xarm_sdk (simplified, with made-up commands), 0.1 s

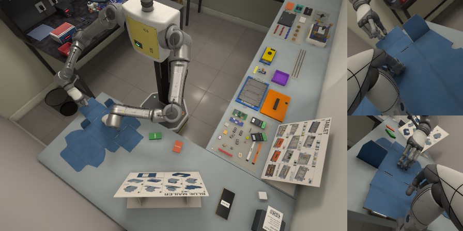R 561 -251 39, 5 20 -98, 21 96 21, 32, tips 14 15 123, 17 80 124, 7 47 81, -11 43 71. L 564 6 16, 2 -4 -100, 5 100 -4, 104, tips 9 11 132, 25 -112 135, 6 -112 136, -11 -113 131. Base. Camera 753 657 1092, -40 -28 -87, -57 82 0
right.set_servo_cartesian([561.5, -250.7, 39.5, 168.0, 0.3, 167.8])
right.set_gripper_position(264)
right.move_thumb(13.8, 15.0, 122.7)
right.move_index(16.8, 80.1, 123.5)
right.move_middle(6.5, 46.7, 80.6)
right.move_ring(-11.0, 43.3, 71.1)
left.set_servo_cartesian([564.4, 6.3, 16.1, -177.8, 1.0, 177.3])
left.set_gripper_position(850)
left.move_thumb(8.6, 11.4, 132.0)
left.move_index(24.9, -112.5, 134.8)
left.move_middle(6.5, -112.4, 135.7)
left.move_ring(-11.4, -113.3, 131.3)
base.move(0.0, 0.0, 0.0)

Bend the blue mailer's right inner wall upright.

right.set_servo_cartesian([564.0, -228.2, 58.9, 167.7, 0.1, 167.8])
right.set_gripper_position(146)
right.move_thumb(15.8, 27.0, 121.2)
right.move_index(16.2, 80.3, 123.8)
right.move_middle(6.5, 46.7, 80.7)
right.move_ring(-11.0, 43.2, 71.2)
left.set_servo_cartesian([564.0, 6.8, -3.0, -179.1, 0.0, 177.7])
left.set_gripper_position(758)
left.move_thumb(9.5, 5.8, 133.1)
left.move_middle(2.4, -114.6, 137.8)
